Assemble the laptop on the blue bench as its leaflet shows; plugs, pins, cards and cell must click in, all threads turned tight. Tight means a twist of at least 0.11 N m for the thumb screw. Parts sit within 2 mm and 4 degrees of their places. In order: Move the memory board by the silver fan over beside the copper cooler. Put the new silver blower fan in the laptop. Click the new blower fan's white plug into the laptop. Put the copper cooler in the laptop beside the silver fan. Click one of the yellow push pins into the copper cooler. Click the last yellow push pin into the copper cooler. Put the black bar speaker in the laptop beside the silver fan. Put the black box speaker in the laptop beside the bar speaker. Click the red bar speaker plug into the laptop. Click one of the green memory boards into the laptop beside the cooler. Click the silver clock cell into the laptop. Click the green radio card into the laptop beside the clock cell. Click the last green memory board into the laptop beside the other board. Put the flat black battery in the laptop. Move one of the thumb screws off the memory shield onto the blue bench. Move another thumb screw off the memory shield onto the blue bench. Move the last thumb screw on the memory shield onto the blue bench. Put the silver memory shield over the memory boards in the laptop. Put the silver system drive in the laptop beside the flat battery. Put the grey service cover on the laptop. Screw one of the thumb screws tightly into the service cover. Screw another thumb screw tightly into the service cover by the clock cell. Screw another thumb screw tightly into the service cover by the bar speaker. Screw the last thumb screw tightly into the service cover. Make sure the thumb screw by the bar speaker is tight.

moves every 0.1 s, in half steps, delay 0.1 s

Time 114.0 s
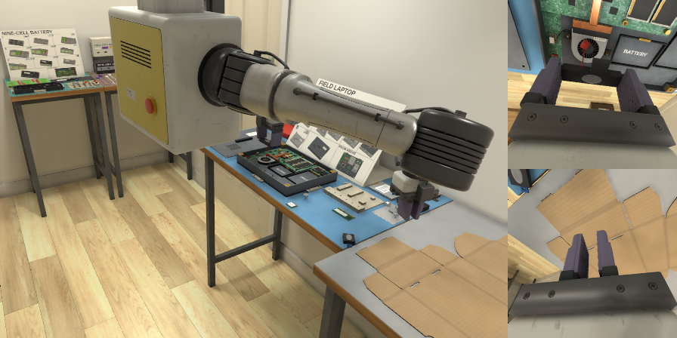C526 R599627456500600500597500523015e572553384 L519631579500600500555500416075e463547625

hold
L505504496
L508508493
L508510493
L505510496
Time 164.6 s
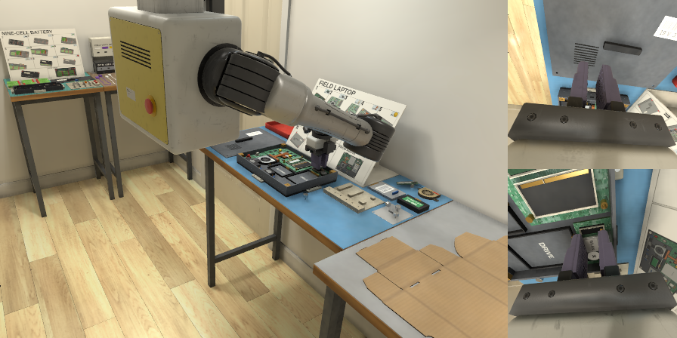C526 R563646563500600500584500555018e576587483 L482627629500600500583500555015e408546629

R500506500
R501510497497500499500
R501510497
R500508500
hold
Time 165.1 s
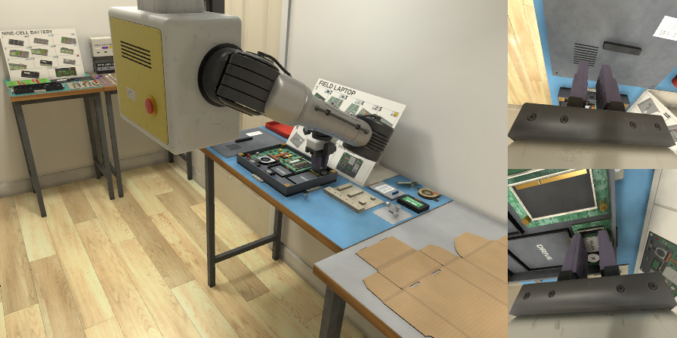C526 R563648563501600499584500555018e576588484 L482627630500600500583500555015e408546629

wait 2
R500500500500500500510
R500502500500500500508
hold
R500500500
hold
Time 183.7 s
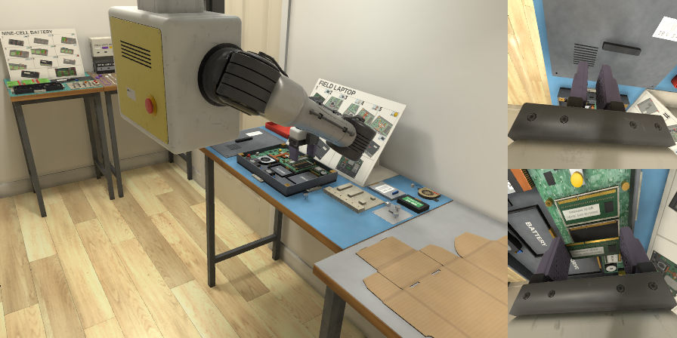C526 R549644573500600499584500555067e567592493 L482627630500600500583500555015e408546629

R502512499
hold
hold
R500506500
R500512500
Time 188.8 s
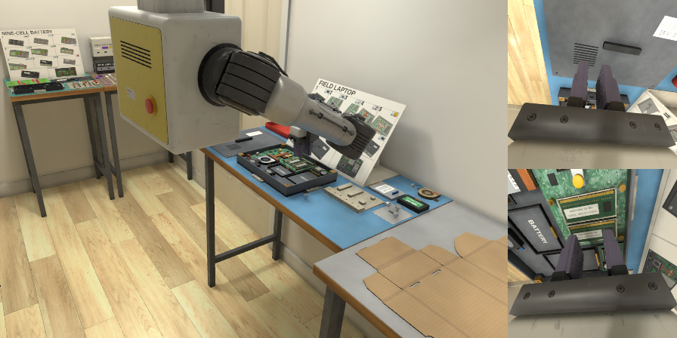C526 R550639573500600500583500555029e568590493 L482627630500600500583500555015e408546629

R580484444
R594496430
R598500429
R598502431
R600500430
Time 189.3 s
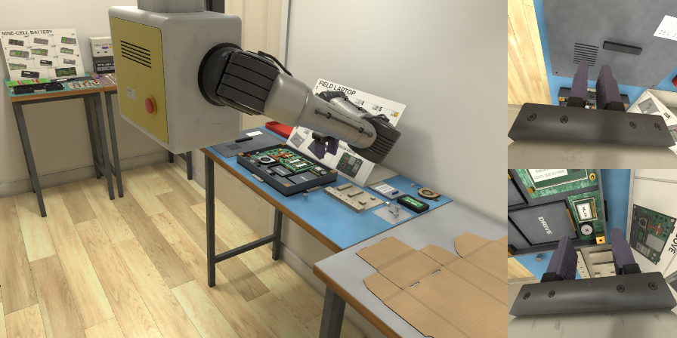C526 R570634559500600500583500555051e579586478 L483627629500600500583500555015e408546629

R600500428
R600500428e527478433
R600500428
R600500430
R598500429
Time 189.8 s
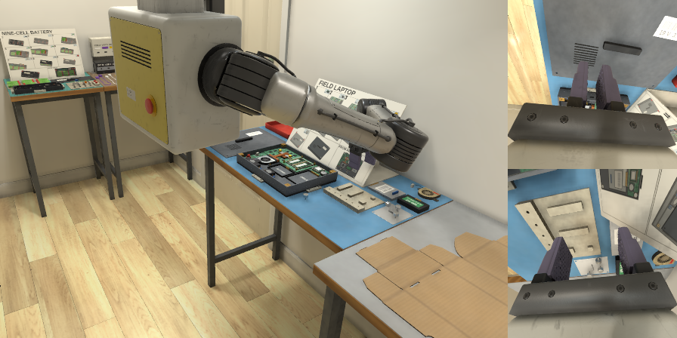C526 R596634540500600500583500555062e586582459 L482627630500600500583500555015e408546629

R596500430
R597502431
R593506435
R575522448
R552542462
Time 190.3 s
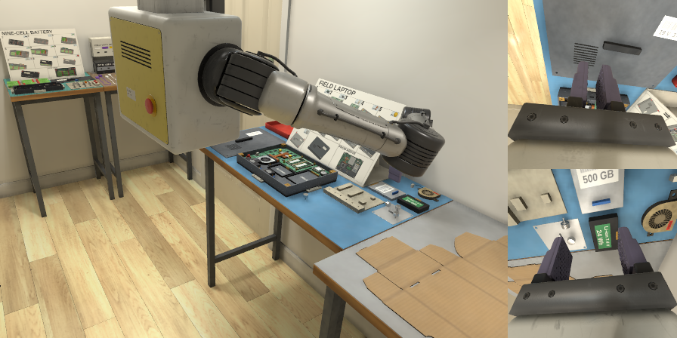C526 R622635521499600500583500555062e589579448 L483627630500600500583500555015e408546629

R527554480
R510550492
R502530499
hold
hold
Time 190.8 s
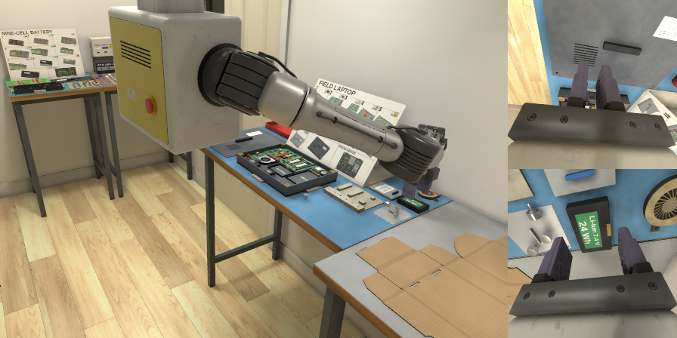C526 R630645516500600500583500555062e587582448 L482627630500600500583500555015e408546629

hold
hold
hold
R500518500
R499532498
R499532498
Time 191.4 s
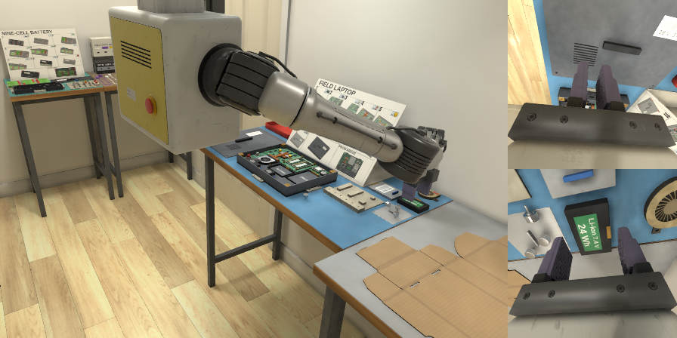C526 R630648516500600500583500555062e587583449 L483627630500600500583500555015e408546629

R500520500e498502507
R501516502e500500506
R501514502
hold
hold
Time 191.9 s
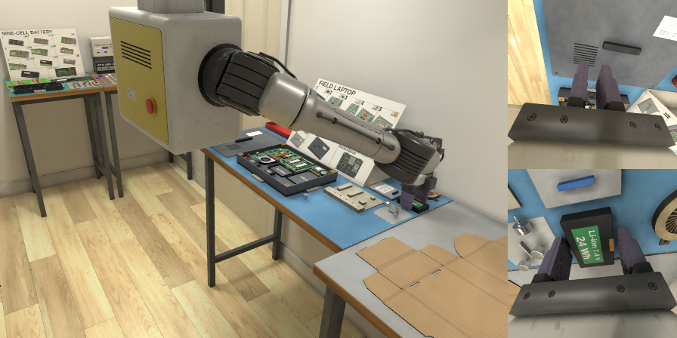C526 R630653516500600500583500555062e586585450 L483627630500600500583500555015e408546629

R502500499500502500494
R502500499
R500500500500500500500
hold
R500500500500500500494
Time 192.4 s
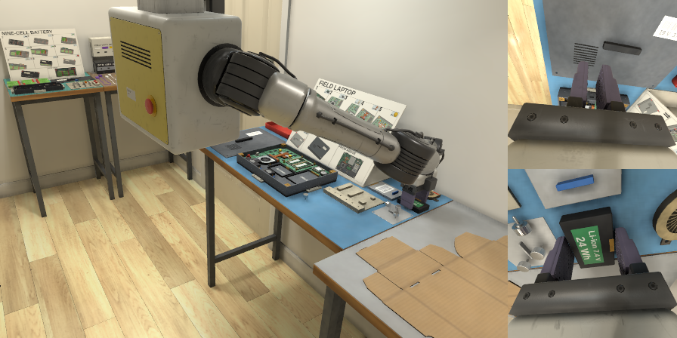C526 R630653516500600500584500555056e586585450 L482627630500600500583500555015e408546629

hold
R500500500500500500494
hold
R500500500500500500494
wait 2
R496472501
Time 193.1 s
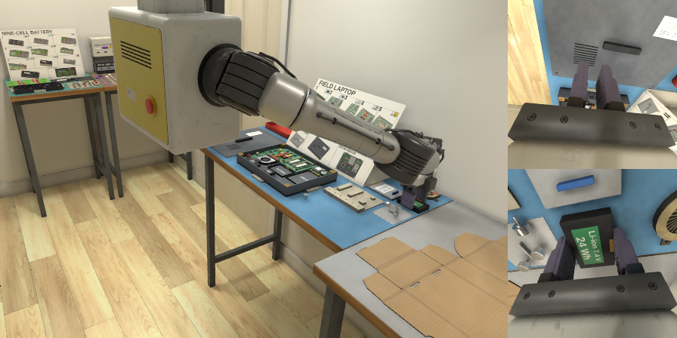C526 R630653516500600500584500555051e586585450 L482627630500600500583500555015e408546629

R487442507
R461430520
R427438534
R398462547
R385486552
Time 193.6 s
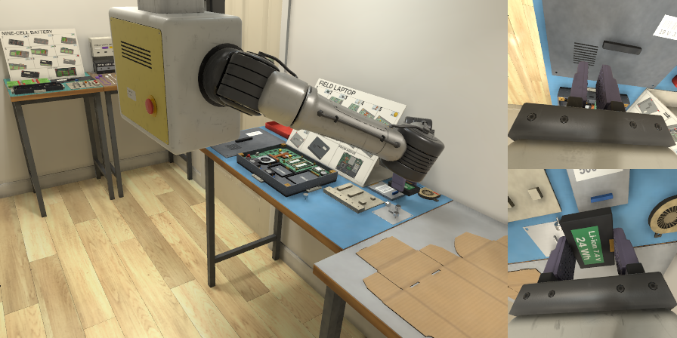C526 R619639521500600500584500555051e588581446 L483627629500600500583500555015e408546629

R380500556e494514524
R380502556
R380500556
R380500556
R380500556
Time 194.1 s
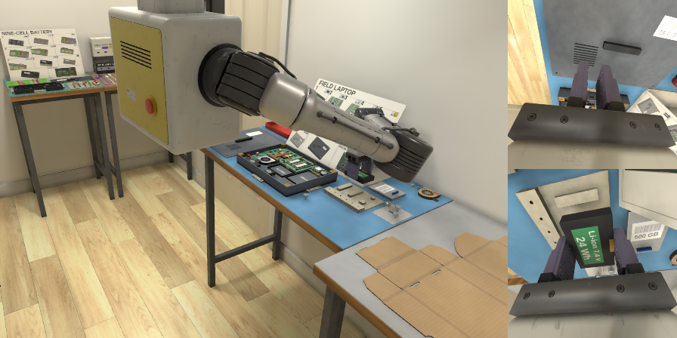C526 R587639535500600500584500555051e586585453 L483627630500600500583500555015e408546629

R380500556
R382500555
R382500555
R382500555
R382500555e458516579
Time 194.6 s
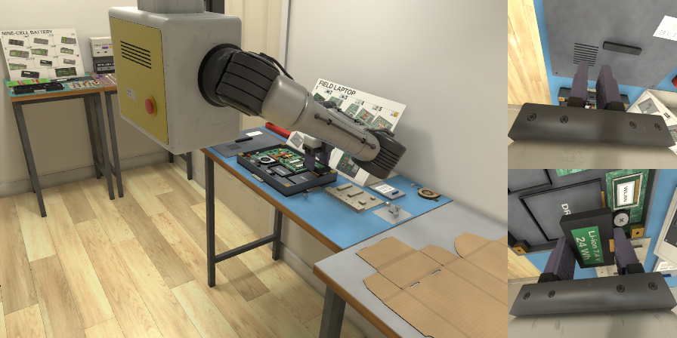C526 R555639550500600500584500555051e579592470 L482627630500600500583500555015e408546629

R389502552
R402510546
R434526530
R469538513
R492528503
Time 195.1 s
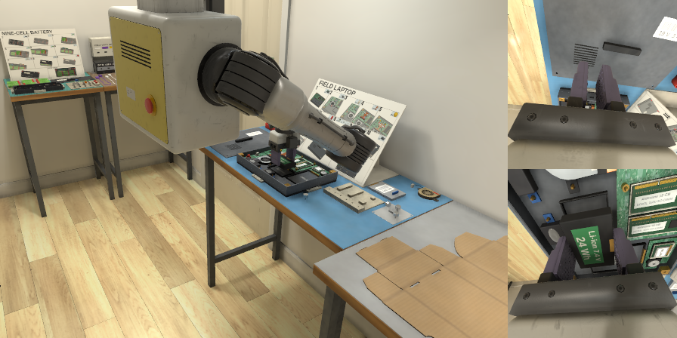C526 R531643561500600500584500555051e567597488 L482627630500600500583500555015e408546629

hold
hold
hold
R501504502
R501510502503500501500
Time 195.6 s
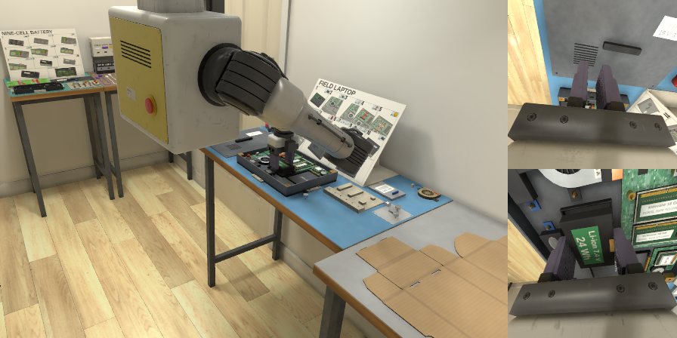C526 R530646561500600500584500555051e566599488 L482627630500600500583500555015e408546629

R498512501
R500510500
R500510500
R500512500
hold
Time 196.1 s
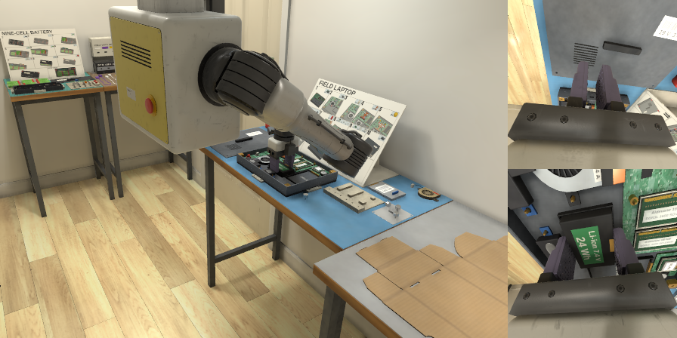C526 R530649562499600501584500555051e565600487 L483627630500600500583500555015e408546629

hold
R500504500502500499510
R500504500502500499503
R500494500
R500474500
R497462499
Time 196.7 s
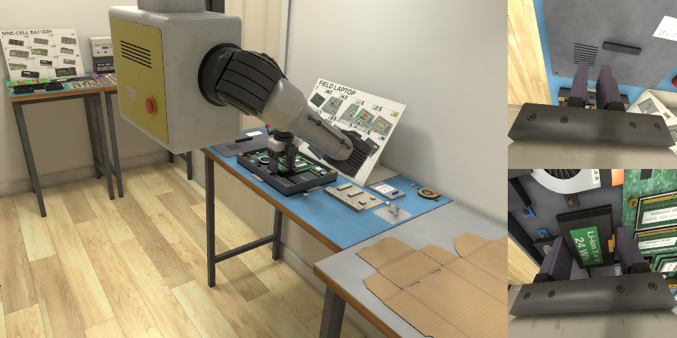C526 R531648562500600501584499555061e565600487 L483627630500600500583500555015e408546629

R500460500
R500470500
hold
hold
hold
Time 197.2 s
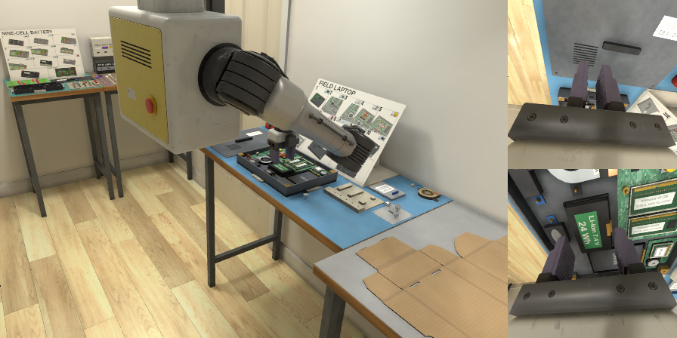C526 R530641562500600501584499555054e567597488 L483627630500600500583500555015e408546629

hold
R524500483500500500472
R550500461
R576500439
R589500428
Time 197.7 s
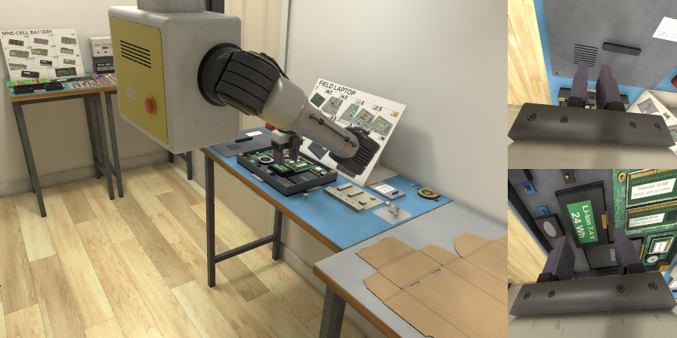C526 R535641558500600501584499555049e570597483 L482627630500600500583500555015e408546629

R594500424
R595500421498500501500
R595502421e539470407
R596502423e533468408
R598500423
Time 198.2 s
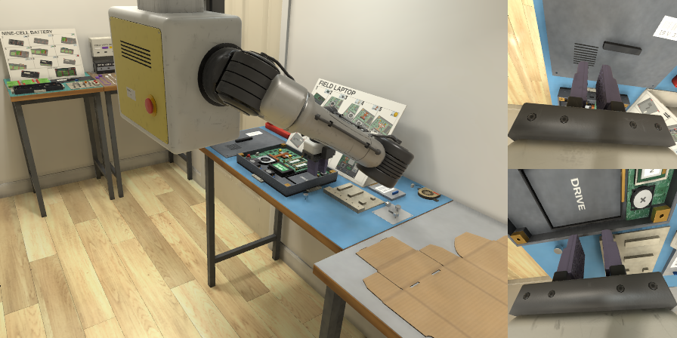C526 R559641538499600501584500555026e581592459 L482627630500600500583500555015e408546629

R597500421
R597500421
R596500423
R596500423
R594500424499500498500
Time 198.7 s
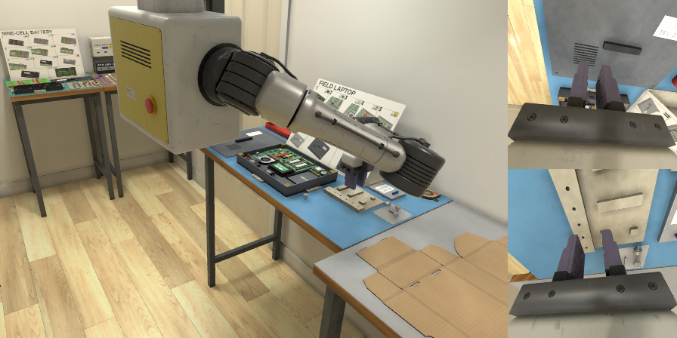C526 R586641517499600501584500555026e586585436 L482627630500600500583500555015e408546629

R589500428
R581502435
R558516454
R531528474
R509522490
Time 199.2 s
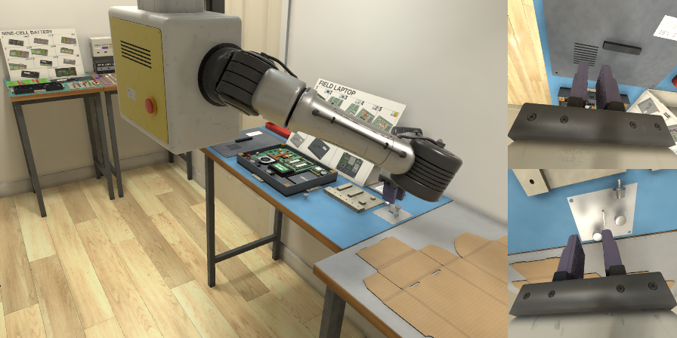C526 R607642499500600501584500555026e585579422 L483627629500600500583500555015e408546629

hold
hold
hold
R505514496
R509526490
